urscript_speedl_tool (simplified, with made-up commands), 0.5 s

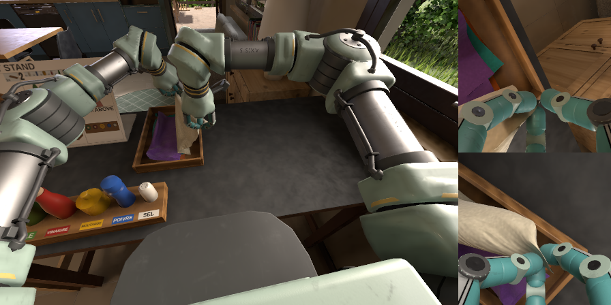R -93 341 428, -10 94 31, 14 32 -94, 0, tips 0 -1 139, 9 8 148, -7 5 146. L -214 341 633, 7 82 56, -24 -54 81, 5, tips 0 15 147, 8 -3 146, -8 -3 146. Base. Head -10 48. Camera 478, 0 75 66, 100 0 0

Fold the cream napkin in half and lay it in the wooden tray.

right: speedl(in_tool([-0.010, -0.003, -0.001, 0.01, -0.03, 0.01]), a=5)
right: rq_move(255)
right: set_thumb([0.000, 0.000, 0.000])
right: set_index([0.000, 0.000, 0.000])
right: set_middle([0.000, 0.000, 0.000])
left: speedl(in_tool([0.006, 0.002, 0.002, -0.01, 0.00, 0.00]), a=5)
left: rq_move(255)
left: set_thumb([0.000, 0.000, 0.000])
left: set_index([0.000, 0.000, 0.000])
left: set_middle([0.000, 0.000, 0.000])
set_base([0.000, 0.000, 0.000])
set_head([0.00, 0.00])
